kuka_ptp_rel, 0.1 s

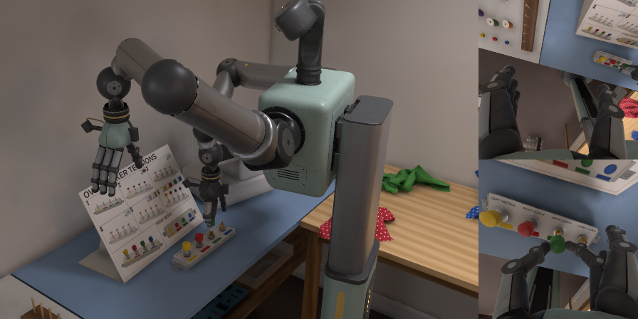R joints 89 17 -114 119 -69 -12 -91, 362 -51 98, -1 1 -100, 18 -98 -1, 22, tips 0 -22 144, 23 80 144, 0 18 146, -23 78 145. L joints 162 53 -142 122 -82 37 -127, 410 341 428, 0 0 -100, 0 -100 0, 126, tips 0 76 145, 23 -74 147, 0 -74 147, -23 -74 147. Torso joints 817. Base. Camera -328 1329 1047, 36 -83 -43, -92 -40 2

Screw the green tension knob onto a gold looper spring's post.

R: PTP_REL {A1 -0.13, A2 -0.31, A3 -0.17, A4 -0.21, A5 -0.05, A6 -0.25, A7 -0.05}
R: GRIP(6.8)
L: PTP_REL {A1 0.02, A2 0.04, A3 -0.04, A4 -0.02, A5 -0.02, A6 -0.02, A7 -0.06}
